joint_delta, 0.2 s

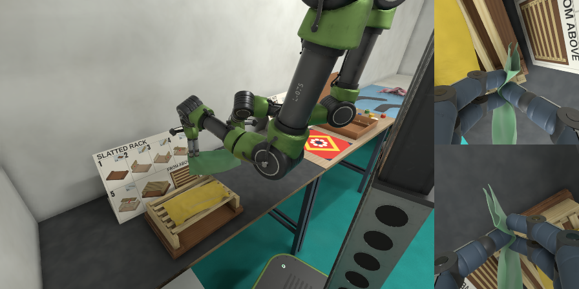R joints -40 0 103 -39 -93 -106, 424 -22 233, 0 -1 -100, -77 63 0, 0, tips 0 -4 142, 12 8 145, -12 7 145. L joints -7 5 97 22 -68 145, 544 123 233, 0 -1 -100, 77 -64 0, 0, tips 0 4 142, 12 -8 145, -12 -6 145. Torso joints 833. Base. Camera -23 673 734, 54 -67 -51, -79 -62 -2

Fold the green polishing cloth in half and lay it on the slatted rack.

R506586400523579430500t500509496i500491496m500492497 L573526469483515524500t500493497i500508497m500508497 B500500500
